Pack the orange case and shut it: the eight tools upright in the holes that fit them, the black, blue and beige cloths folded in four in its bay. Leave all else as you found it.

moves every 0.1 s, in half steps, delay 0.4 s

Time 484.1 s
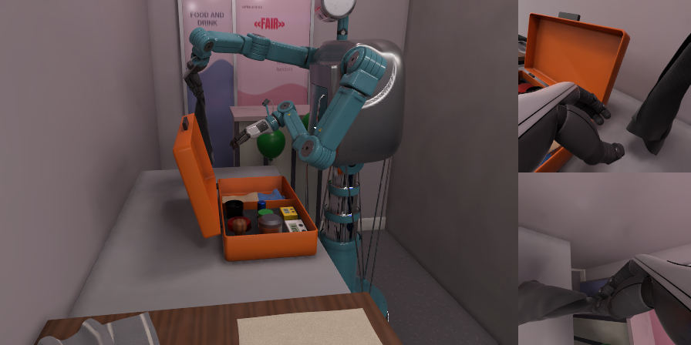C518 R445543617527594523425505566000t516539626i521551626m504548626e498500645 L481587606432564535545500589044t515483624i521424626m504424625e548580548

hold
R502502502498504500500 L492490502
R504504504498508502500 L486480502
R504508506498510504500 L478470504500498500500
R504508508498512504500 L474466506
R506508510498514504500 L472462506
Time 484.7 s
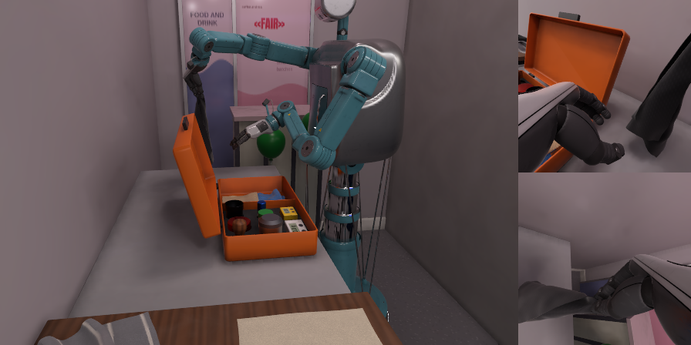C518 R445543617527594523425505566000t516539626i521551626m504548626e498500645 L481587606432564535545500589044t515483624i521424626m504424625e548580548

R506508510498516504500 L472460504500498500500
R506508508498516504500 L470460502e468480516
R506510508500514504500e498496510 L468462502500498500500e466478512
R506510510500512504500e498490512 L466466498500498500500
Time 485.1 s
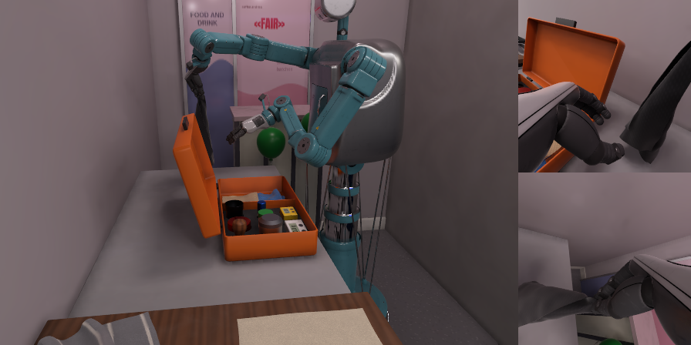C518 R446544618526594520430505571000t516539626i521551626m504548626e497500647 L476581607431564534544500590044t515483624i521424626m504424625e544579551

R506506510500512506500 L464468496500498500500
R508506508500512506500 L464468496500498500500
R506508508500510504500 L464470496500498500500e468472504
R504508506500510502500e498496508 L468474496500498500500e464466494
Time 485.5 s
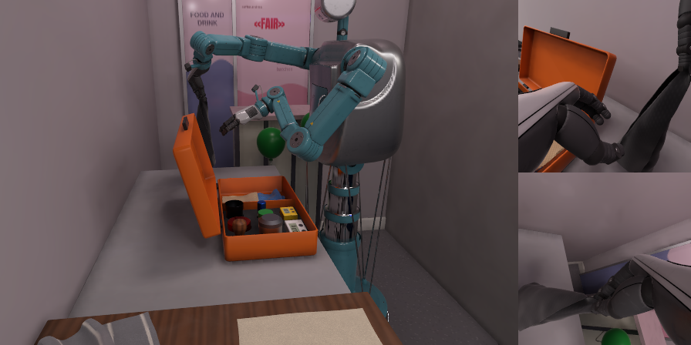C518 R447546619525595516438503579000t516539626i521551626m504548626e496500649 L470573608431564533543500590044t515483624i521424626m504424625e538575555

R504506506500508502500e500492506 L474478496500498500500e470472496
R504504504500506504500 L480482496500498500500e480478498
R504502502500504502500 L484486498e484482498
Le490488498
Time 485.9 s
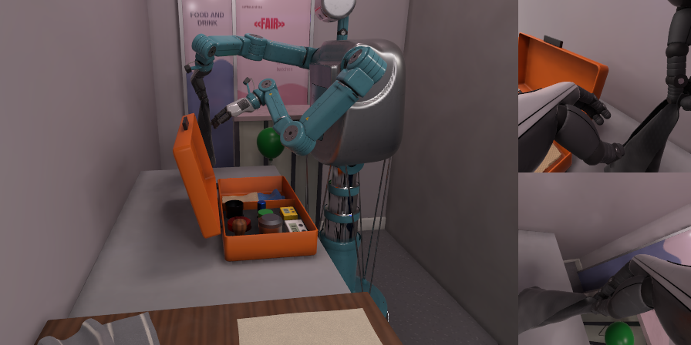C518 R448548621523596514445501583000t516539626i521551626m504548626e495500652 L462566607431564532542500591044t515483624i521424626m504424625e532570556

R500500500500502500500
hold
hold
L500500500
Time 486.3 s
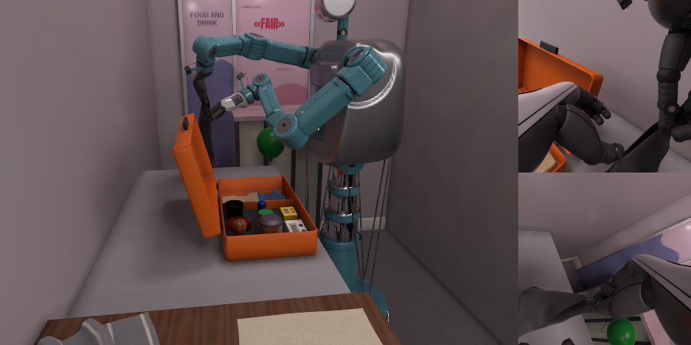C518 R449549622521597512449500586000t516539626i521551626m504548626e495499653 L457562606430565531540500591044t515483624i521424626m504424625e527564556

hold
hold
hold
hold
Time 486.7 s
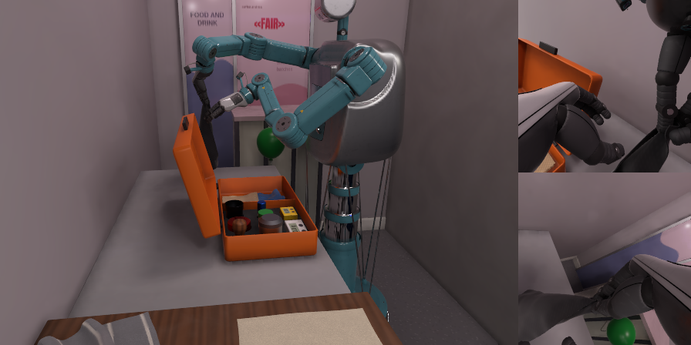C518 R449549622521597512450500586000t516539626i521551626m504548626e495499653 L457562606430565531540500591044t515483624i521424626m504424625e526564555

hold
hold
hold
hold
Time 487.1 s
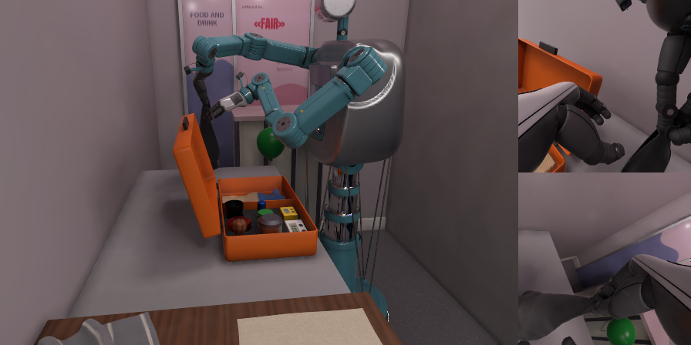C518 R449549622521597512450500586000t516539626i521551626m504548626e495499653 L457562606430565531541500591044t515483624i521424626m504424625e526564555

hold
hold
hold
hold
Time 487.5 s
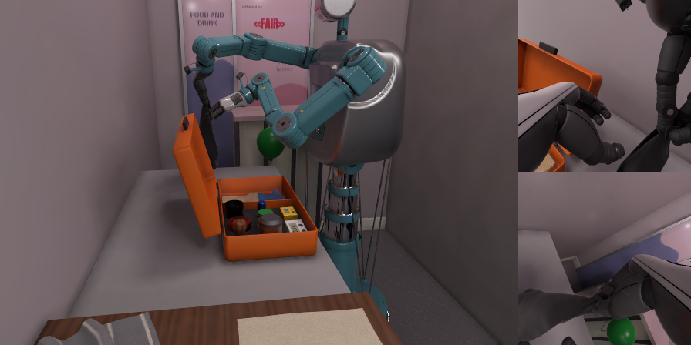C518 R449549622521597512450500586000t516539626i521551626m504548626e495499653 L457562606430565531541500591044t515483624i521424626m504424625e526564555

hold
hold
hold
hold
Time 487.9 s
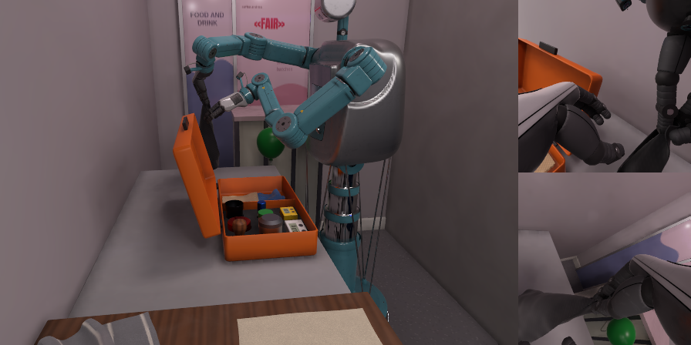C518 R449549622521597512450500586000t516539626i521551626m504548626e495499653 L457562606430565531541500591044t515483624i521424626m504424625e526564555

hold
hold
hold
hold
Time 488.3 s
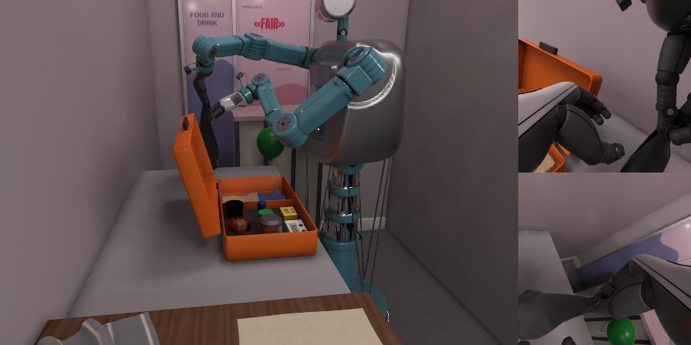C518 R449549622521597512450500586000t516539626i521551626m504548626e495499653 L457562606430565531541500591044t515483624i521424626m504424625e526564555

hold
L506512500500496500500
L512524502500494500500
L516534504500492500500e508508502
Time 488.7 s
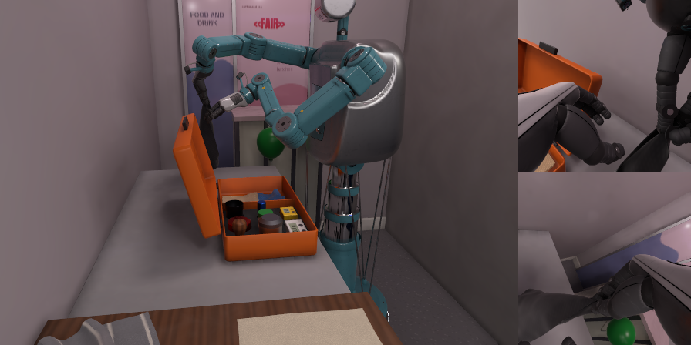C518 R449549622521597512450500586000t516539626i521551626m504548626e495499653 L457562606430565531541500591044t515483624i521424626m504424625e526564555

L520540504500490500500e508508502
L522546504500488500500e506508502
L522550506500488500500e504506504
L520548506500486500500e502500506
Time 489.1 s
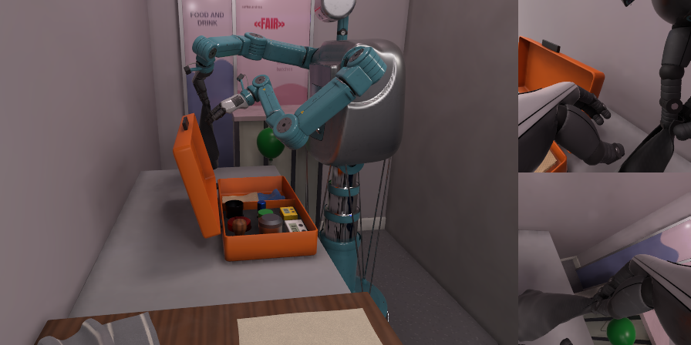C518 R449549622521597512450500586000t516539626i521551626m504548626e495499653 L458564606430565529538500592044t515483624i521424626m504424625e527565556

L518548508500486500500e500498510
L516548508500486500500e498498514
L512546508500486500500e498498518
L508540508500488498500e502502522
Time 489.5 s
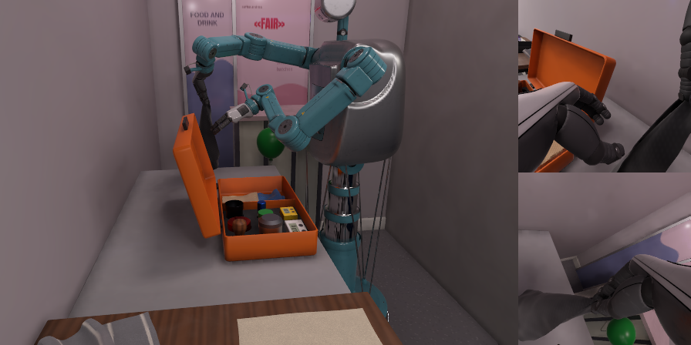C518 R449549622521597512450500586000t516539626i521551626m504548626e495499653 L462574607427564523531500595044t515483624i521424626m504424625e529567556

L508534508500490498500e508506522
L508528506500492500500e508506518
L506520506500494500500
hold
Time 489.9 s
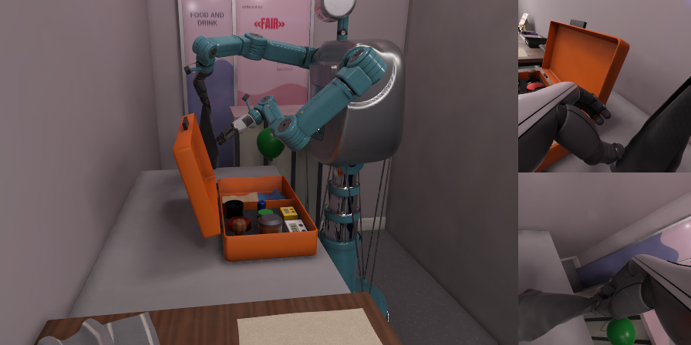C518 R449549622521597512450500586000t516539626i521551626m504548626e495499653 L466584608425564515520500598044t515483624i521424626m504424625e529566559

hold
L500500500
hold
hold
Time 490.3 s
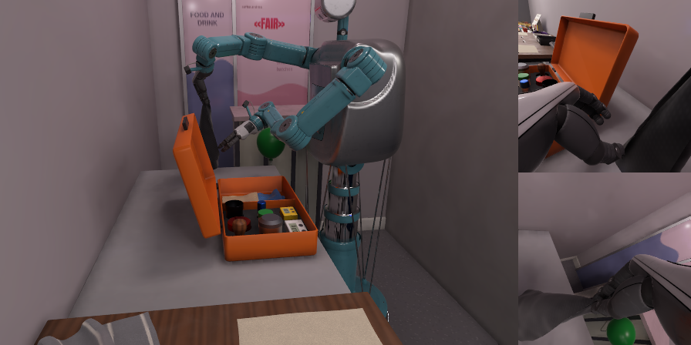C518 R449549622521597512450500586000t516539626i521551626m504548626e495499653 L467590609424564511514500599044t515483624i521424626m504424625e530567563

hold
hold
hold
L494504500500498500500
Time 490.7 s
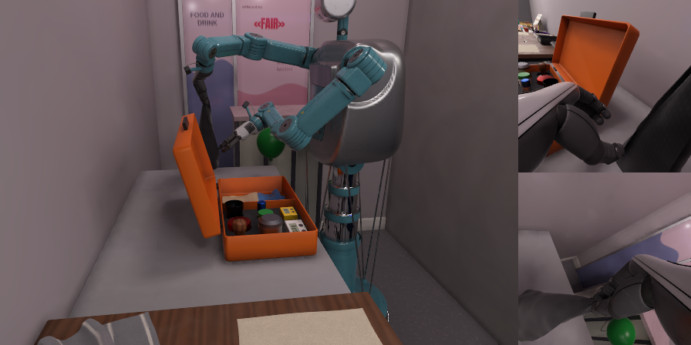C518 R449549622521597512450500586000t516539626i521551626m504548626e495499653 L467590610424564510514500599044t515483624i521424626m504424625e530568563

L490506500500496500500
L488508502500494500500
L486510502500494500500
L482512502500494500500
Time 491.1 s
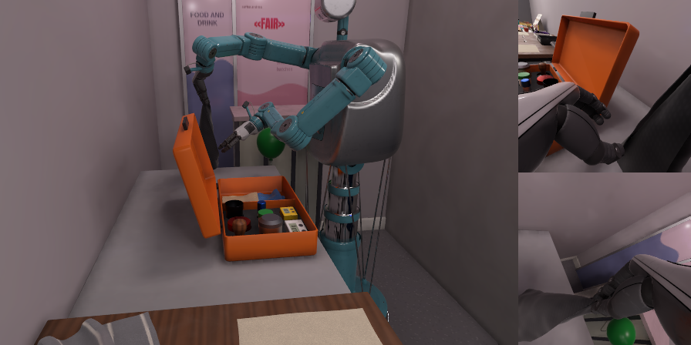C518 R449549622521597512450500586000t516539626i521551626m504548626e495499653 L467590610424564510514500599044t515483624i521424626m504424625e530568563

L482512502500494500500
L482512500
L482510496500498500500
L482506492
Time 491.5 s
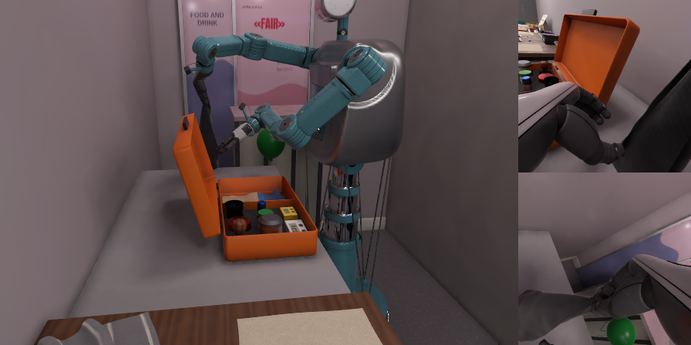C518 R449549622521597512450500586000t516539626i521551626m504548626e495499653 L464592610424564507509500600044t515483624i521424626m504424625e530567566

L484504490
L486504492e490492494
L488504492e488488494
L490504494e490490494
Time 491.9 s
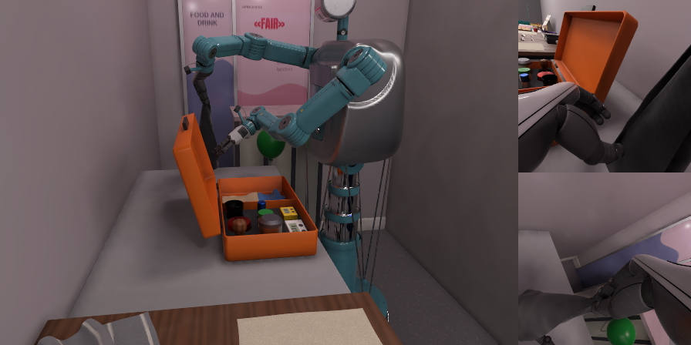C518 R449549622521597512450500586000t516539626i521551626m504548626e495499653 L460595609424564505507500600044t515483624i521424626m504424625e530566569

L492504496e492492496
Le494496498
hold
hold
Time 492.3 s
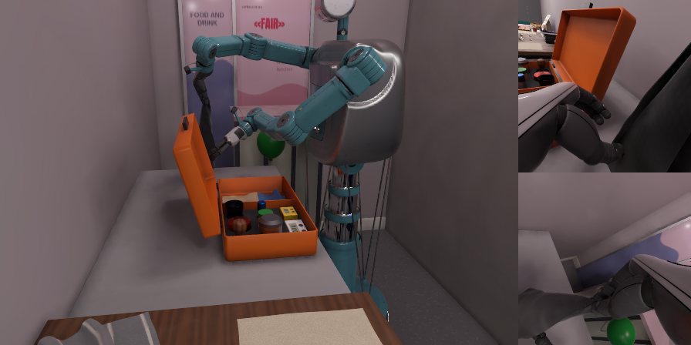C518 R449549622521597512450500586000t516539626i521551626m504548626e495499653 L457596607424564505507500600044t515483624i521424626m504424625e528565568

hold
hold
hold
hold
